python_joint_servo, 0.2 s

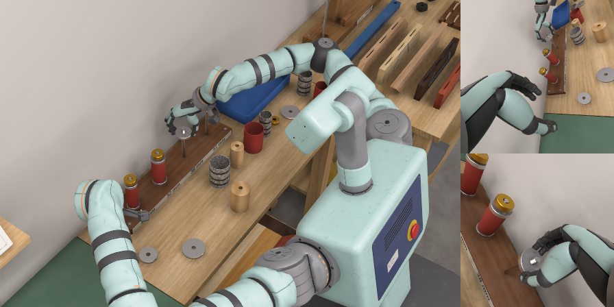R joints 97 57 -72 100 86 -73 69, 619 -89 120, 1 0 -100, 92 39 1, 40, tips 12 13 104, 18 66 105, 3 66 105. L joints 76 103 -38 111 143 -79 6, 488 303 252, 0 0 -100, -64 77 1, 49, tips 12 -9 105, 18 -70 106, 3 -70 105. Torso joints 131. Base. Camera -168 884 1350, 38 -58 -72, -82 -57 3
right.servo_j([1.700, 0.994, -1.251, 1.747, 1.504, -1.271, 1.203])
right.gripper.move(0.040)
right.move_thumb(0.012, 0.013, 0.104)
right.move_index(0.018, 0.066, 0.105)
right.move_middle(0.003, 0.066, 0.105)
left.servo_j([1.320, 1.794, -0.668, 1.938, 2.491, -1.376, 0.103])
left.gripper.move(0.049)
left.move_thumb(0.012, -0.009, 0.105)
left.move_index(0.018, -0.070, 0.106)
left.move_middle(0.003, -0.070, 0.105)
torso.move(0.131)
base.move(0.000, 0.000, 0.000)

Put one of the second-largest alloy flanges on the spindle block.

right.servo_j([1.636, 1.004, -1.226, 1.734, 1.492, -1.181, 1.161])
right.gripper.move(0.026)
right.move_thumb(0.013, 0.023, 0.103)
right.move_index(0.017, 0.060, 0.105)
right.move_middle(0.003, 0.063, 0.104)
left.servo_j([1.320, 1.793, -0.668, 1.938, 2.491, -1.377, 0.104])
left.move_thumb(0.013, -0.008, 0.105)
left.move_index(0.018, -0.071, 0.106)
left.move_middle(0.003, -0.071, 0.105)
